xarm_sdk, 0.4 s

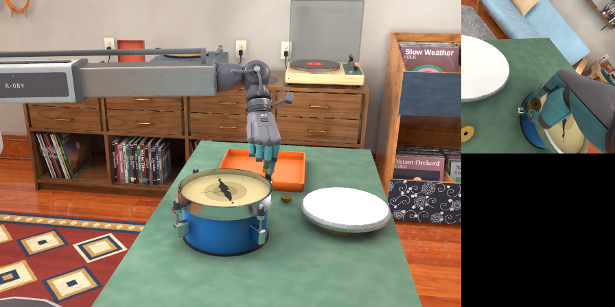R 817 -300 142, -1 1 -100, -10 -99 -1, 10, tips 15 26 122, 15 65 123, 6 36 87, -8 31 78, -18 32 70. Base. Camera 444 -1351 592, 24 91 -35, 97 -25 0
arm.set_servo_cartesian([817.2, -299.5, 142.5, -179.5, 0.5, -5.8])
arm.set_gripper_position(87)
arm.move_thumb(15.1, 25.8, 122.1)
arm.move_index(15.5, 64.7, 122.5)
arm.move_middle(6.1, 36.0, 87.0)
arm.move_ring(-8.3, 31.0, 78.0)
arm.move_little(-18.2, 32.2, 70.2)
base.move(0.0, 0.0, 0.0)

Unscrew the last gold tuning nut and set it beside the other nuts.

arm.set_servo_cartesian([817.2, -299.5, 142.6, -179.5, 0.5, 11.1])
arm.set_gripper_position(0)
arm.move_thumb(16.1, 41.4, 117.1)
arm.move_index(17.4, 48.5, 118.5)
arm.move_middle(6.6, 33.2, 80.6)
arm.move_ring(-8.2, 29.6, 72.0)
arm.move_little(-15.7, 31.2, 63.9)
base.move(-0.1, 0.1, 0.0)
